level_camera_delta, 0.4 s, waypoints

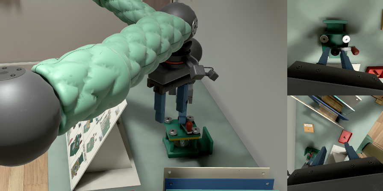R 73 532 938, 0 100 0, -72 0 -70, 58. L 133 725 1253, 0 100 0, -7 0 -100, 36. Camera 845, 1 46 89, 100 -2 0

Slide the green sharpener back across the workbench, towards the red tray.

R500500500 L500467500500497500503
